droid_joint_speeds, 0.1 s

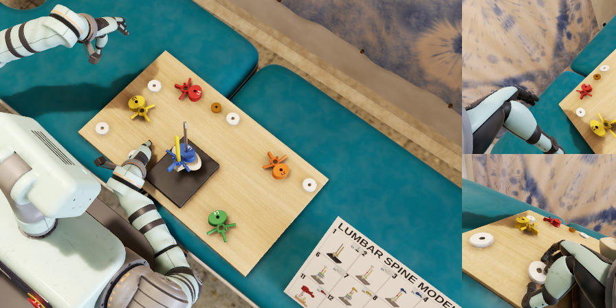R joints 23 2 -63 89 4 -74 109, 355 133 733, 3 43 -90, 100 -5 1, 28, tips 13 12 91, 13 67 91, 5 37 63. L joints 34 56 -11 125 86 -117 83, 470 276 1007, 0 0 -100, -100 0 0, 81, tips 13 10 103, 18 -89 104, 3 -89 105. Torso joints 262. Camera -39 -423 2339, 33 21 -92, 62 -78 4

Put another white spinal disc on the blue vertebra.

[0.01, -0.01, 0.00, -0.06, -0.02, 0.04, 0.00, 0.66, 0.000, 0.000, 0.000, 0.000, 0.000, 0.000, 0.000, 0.000, 0.000, 0.00, -0.01, 0.00, -0.02, -0.01, 0.01, -0.02, 0.00, 0.000, 0.000, 0.000, 0.000, 0.000, 0.000, 0.000, 0.000, 0.000, 0.000]
